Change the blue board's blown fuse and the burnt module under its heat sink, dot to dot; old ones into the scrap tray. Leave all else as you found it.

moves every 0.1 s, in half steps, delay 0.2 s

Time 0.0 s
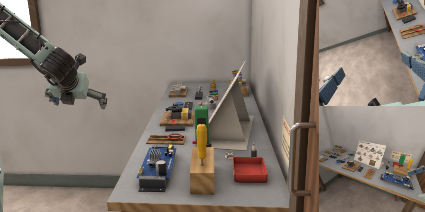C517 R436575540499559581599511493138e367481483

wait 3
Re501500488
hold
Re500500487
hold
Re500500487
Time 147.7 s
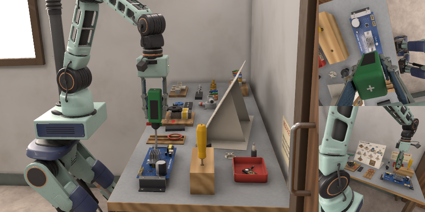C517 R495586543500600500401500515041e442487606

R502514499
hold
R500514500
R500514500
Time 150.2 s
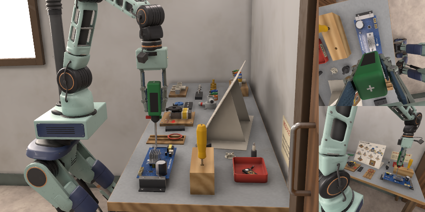C517 R495579540500600500400500509041e440487606

R492508446500506500500
R491516457500506500500
R496522475
R500526491
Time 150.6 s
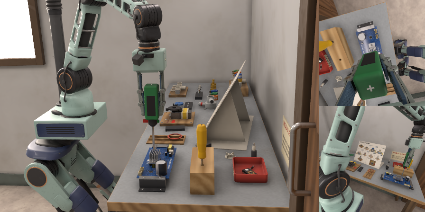C517 R493579530500600501401500514041e444490600

R500524500
R499518503
R499516503
R501514502
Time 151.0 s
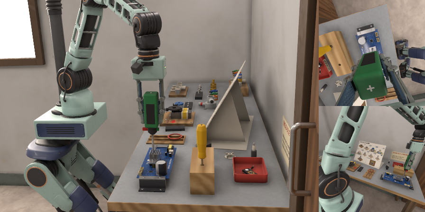C517 R492584526500600500401500515041e447491597

R502516499
hold
hold
hold
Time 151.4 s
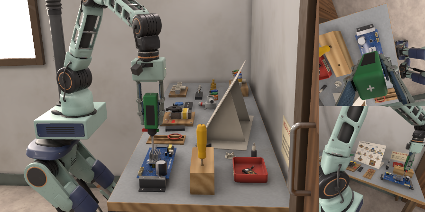C517 R492585526500600500401500515041e447491597

hold
hold
hold
R500514500
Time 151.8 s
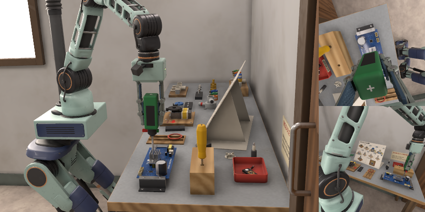C517 R492585526500600500401500515041e447492597

hold
R500516500
hold
hold
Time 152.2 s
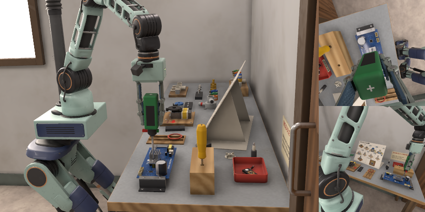C517 R492586526500600500401500515041e447491597

hold
R503516501
hold
R500516500
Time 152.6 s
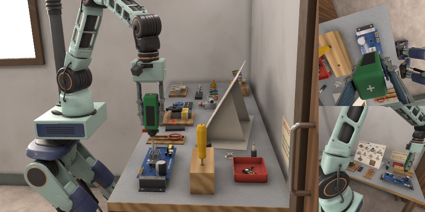C517 R492586526500600500401500515041e447492597

R500516500
hold
hold
R501518502
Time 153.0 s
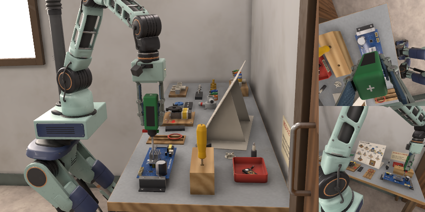C517 R492586526500600500401500515041e447492597

hold
hold
R502518499
hold
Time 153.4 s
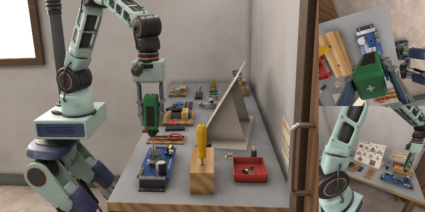C517 R492586527500600500401500515041e447491597

hold
hold
hold
hold
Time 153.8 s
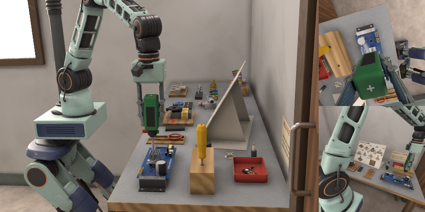C517 R492586526500600500401500515041e447492597

hold
hold
hold
hold
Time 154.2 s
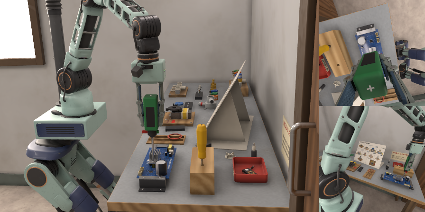C517 R492586526501600501401500513041e447492597

R501514502498500501500
R501510502500494500500
R501506502500492500500
R500500500500494500500
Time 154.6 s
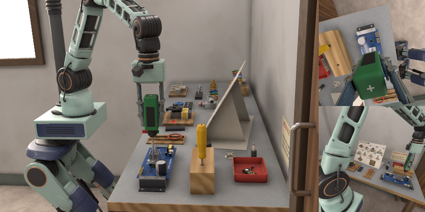C517 R492586526500600500401500512041e447492597

R500492500
R500480500
R500466500
R506458499
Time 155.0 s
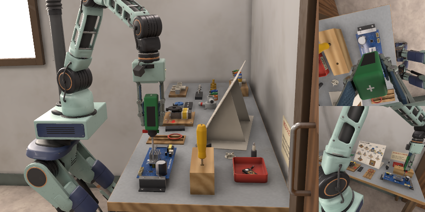C517 R492586526500600500400500509041e447491597

R528448497
R553444493
R575450492500502500500
R592458495499504498500
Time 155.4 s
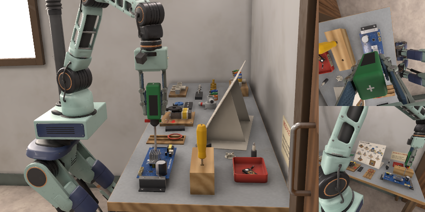C517 R496576526500600500400500509041e446491597

R599476500
R601494503499502498500
R592514508499504498500e559546487
R574526511e547538495
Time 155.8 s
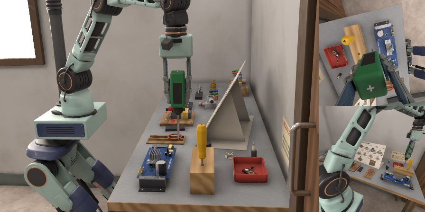C517 R516569525500600500401500511041e457498592

R553526511498502496500e530526498
R536518508e517518498
R516508505e508508498
Re502500499
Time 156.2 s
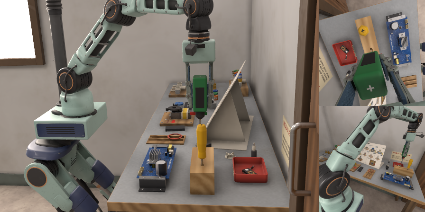C517 R530573527501600500401501512041e468507590

hold
hold
R497510499
R497522499
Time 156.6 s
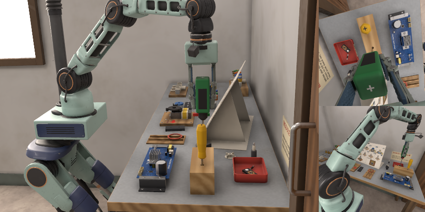C517 R532575528501600499401501513041e468508590

R498530501
R498528501
R498528501
R498530501
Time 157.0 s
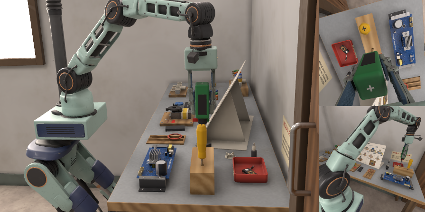C517 R532580528501600499401501513041e468508590

R500536500
R500544500
R500562500
R502580499
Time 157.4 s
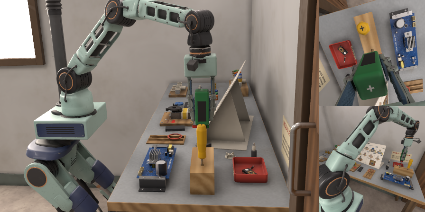C517 R531584528502600499401502513041e469508590

R502560499
R498516501
R500508500
hold
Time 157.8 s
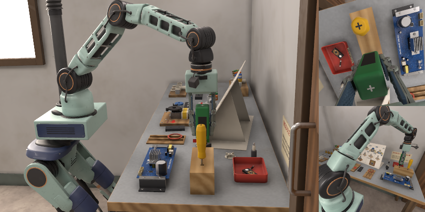C517 R531597528501600499401501513041e470510589

hold
R500500500500500500523
hold
hold
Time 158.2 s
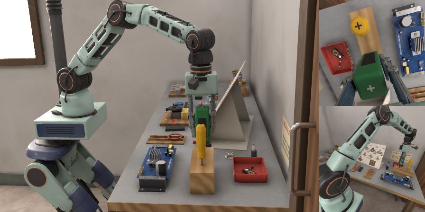C517 R532598528501600499401501513041e470510589

hold
hold
hold
hold
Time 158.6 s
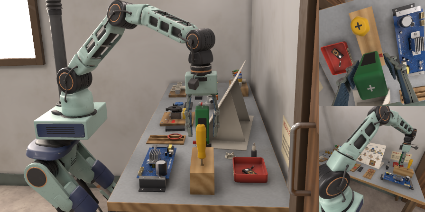C517 R532598528501600500401501513064e471510589

hold
R500484500
R500464500
R499442498
R499430498
R500420500
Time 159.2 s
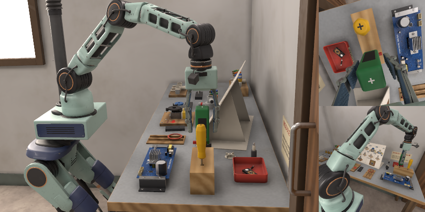C517 R532593528501600500401501513064e470509589

R501418502500500500503
R496422505496500502500
R489428508490500503511
R475440517479500502500e474454559
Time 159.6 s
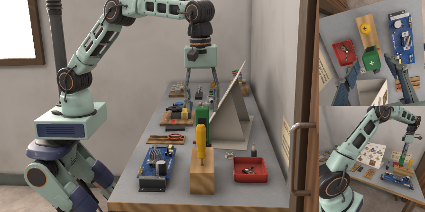C517 R531575528501600499401501513067e468507589

R462456527469498505513
R458462531466498504500
R462468527469498505506
R472476519476500506500
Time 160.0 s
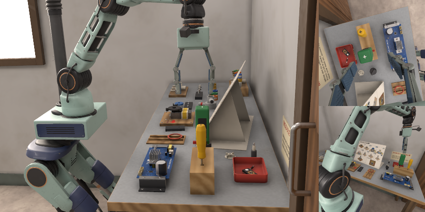C517 R525564533499598482401501512086e462498601

R482486514484500504500
R491494505
R496498502498500501500
hold
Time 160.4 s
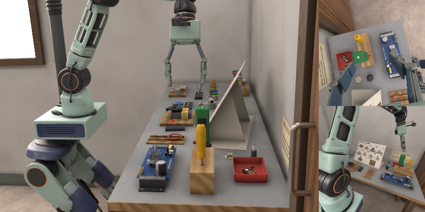C517 R520559536497594466401500511089e452491612

hold
hold
hold
hold
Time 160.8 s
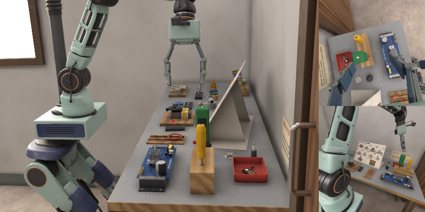C517 R520559536496594466401500511089e452490612

hold
hold
hold
hold
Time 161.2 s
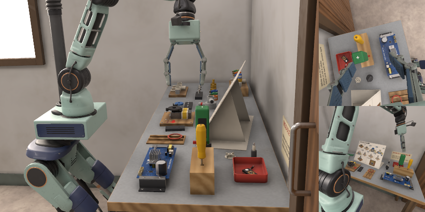C517 R520559536496594466401500511089e452490612

hold
hold
hold
hold
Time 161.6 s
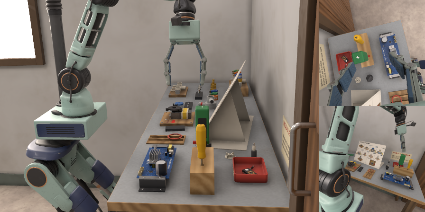C517 R520559536496594466401500511089e452490612

done
